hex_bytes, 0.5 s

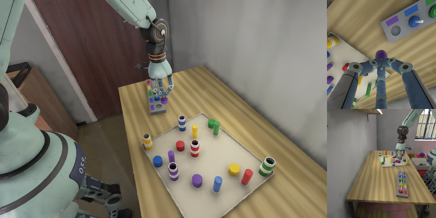R -47 405 569, 0 100 -1, 74 0 67, 1, tips 0 -8 146, 7 4 146, -9 4 146. Base. Camera 551, -7 66 75, 99 11 0

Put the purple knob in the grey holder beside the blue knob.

B1E8AEA9A800800800FFF80081D7F17E07F27ED81F7EC7EB800800800
